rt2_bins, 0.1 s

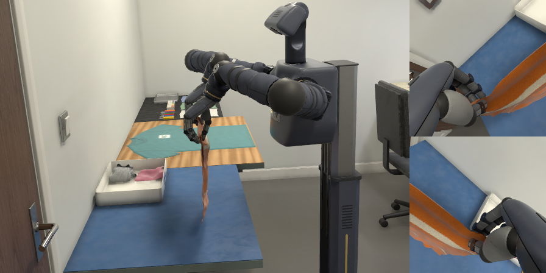R 395 -33 339, -9 0 -100, 100 0 -9, 0, tips 16 39 124, 21 54 125, 4 55 125, -13 48 122, -27 50 110. L 414 185 338, -9 2 -100, -97 21 9, 1, tips 18 -42 122, 21 -57 125, 4 -58 125, -12 -53 122, -28 -55 109. Base. Camera 552 1682 748, -10 -96 -26, -99 12 -6

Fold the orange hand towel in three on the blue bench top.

0 128 128 128 128 128 128 255 128 128 128 128 128 128 128 128 128 128 128 128 128 128 128 128 128 128 128 128 128 255 128 128 128 128 128 128 128 128 128 128 128 128 128 128 128 128 128 128
